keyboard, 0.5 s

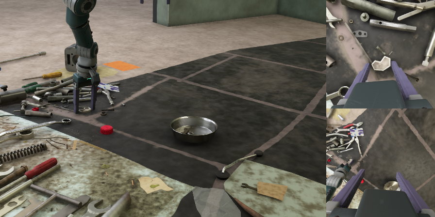R -22 239 1612, 0 100 0, 100 0 1, 80. L -266 609 1512, -10 98 14, 81 0 59, 54. Camera 624, 1 37 93, 100 -2 0

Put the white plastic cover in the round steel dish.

L> x6
